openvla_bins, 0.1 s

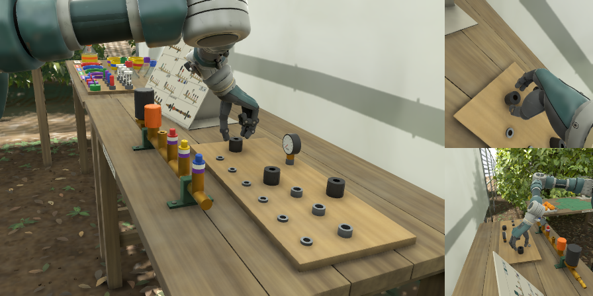R 35 -36 1002, -4 94 34, 81 -17 56, 44, tips 15 17 124, 24 76 125, 6 76 125, -10 40 66, -22 39 59. Base. Camera 369, 4 -94 -34

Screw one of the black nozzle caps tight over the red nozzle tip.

128 131 129 128 128 128 94 128 129 128 128 127 128 128 126 128 128 128 128 128 128 128 128 128 128
